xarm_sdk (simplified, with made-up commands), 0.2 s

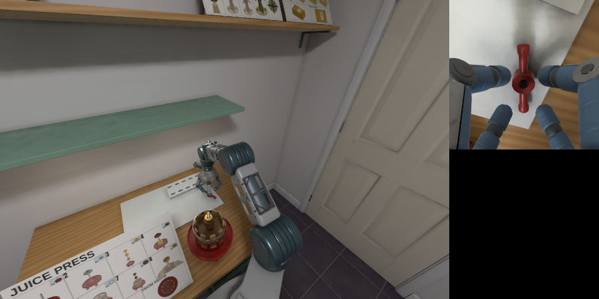R 612 -175 63, 0 0 -100, -43 -90 0, 47, tips 0 -33 158, 33 0 157, 0 33 157, -33 0 157. Base. Camera 14 114 781, 69 -46 -55, -55 -83 0
arm.set_servo_cartesian([612.1, -174.6, 63.4, 180.0, 0.1, -25.7])
arm.set_gripper_position(250)
arm.move_thumb(0.0, -33.0, 157.9)
arm.move_index(33.4, 0.0, 156.9)
arm.move_middle(0.0, 33.2, 157.2)
arm.move_ring(-33.4, 0.0, 157.3)
base.move(0.0, 0.0, 0.0)

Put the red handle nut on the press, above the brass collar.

arm.set_servo_cartesian([611.8, -173.8, 47.1, 180.0, -0.1, -25.7])
arm.set_gripper_position(251)
arm.move_thumb(0.0, -33.2, 158.0)
arm.move_index(33.5, 0.0, 156.9)
arm.move_middle(0.0, 32.4, 157.0)
arm.move_ring(-33.5, 0.0, 157.2)
